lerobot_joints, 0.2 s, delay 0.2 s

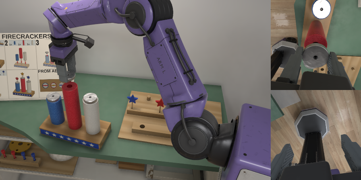R joints 128 46 85 127 87 113 -136, 325 -108 363, 0 0 -100, 0 -100 0, 94. L joints 153 30 -66 77 37 -78 40, 276 719 295, 0 0 -100, 100 6 0, 49. Torso joints 829. Base. Camera -399 226 894, 73 26 -64, 36 -93 3
{"right_j1.pos": 127.7, "right_j2.pos": 45.9, "right_j3.pos": 85.5, "right_j4.pos": 127.0, "right_j5.pos": 87.5, "right_j6.pos": 113.1, "right_j7.pos": -136.3, "right_grip.pos": 100, "left_j1.pos": 153.4, "left_j2.pos": 29.8, "left_j3.pos": -66.5, "left_j4.pos": 77.5, "left_j5.pos": 37.0, "left_j6.pos": -78.2, "left_j7.pos": 40.5, "left_grip.pos": 52, "t1.pos": 829.5, "forward.pos": 0.0, "left.pos": 0.0, "turn_left.pos": 0.0}

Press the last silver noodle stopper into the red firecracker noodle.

{"right_j1.pos": 127.7, "right_j2.pos": 45.9, "right_j3.pos": 85.5, "right_j4.pos": 127.0, "right_j5.pos": 87.5, "right_j6.pos": 113.1, "right_j7.pos": -136.3, "right_grip.pos": 100, "left_j1.pos": 151.3, "left_j2.pos": 31.9, "left_j3.pos": -64.9, "left_j4.pos": 79.4, "left_j5.pos": 36.0, "left_j6.pos": -72.4, "left_j7.pos": 37.7, "left_grip.pos": 41, "t1.pos": 829.5, "forward.pos": -0.1, "left.pos": 0.0, "turn_left.pos": 0.0}
